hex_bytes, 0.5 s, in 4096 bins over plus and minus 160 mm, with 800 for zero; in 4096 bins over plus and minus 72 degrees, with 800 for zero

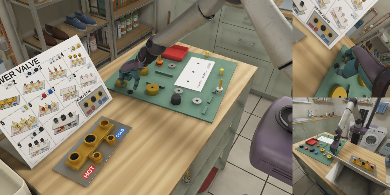R -74 667 876, 0 100 -1, -93 0 36, 20, tips 15 22 125, 15 71 125, 7 43 74, -10 40 66, -21 39 60. Base. Camera 1577, 0 64 77, 100 0 0

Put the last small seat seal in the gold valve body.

7EC7FF86A800800800CD1800800800800800800800800800800800800800800800800800800
